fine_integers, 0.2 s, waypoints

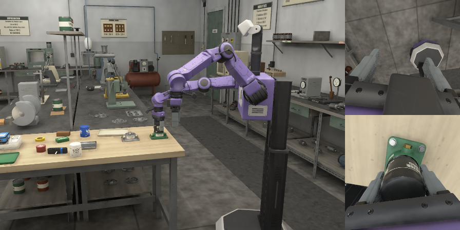R 674 -167 72, 0 0 -100, 70 -72 0, 70. L 483 475 292, 0 0 -100, 0 -100 0, 94. Base. Camera 331 1996 698, 11 -97 -24, -99 -11 0
67381,-16682,7162,29122,11780,-21,6984,48267,47539,29166,31410,3,16,9400,0,0,0

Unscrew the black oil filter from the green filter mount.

67335,-16548,7144,29115,11777,-31,5984,48395,47471,29147,31416,1,-2,9400,9,1,-2
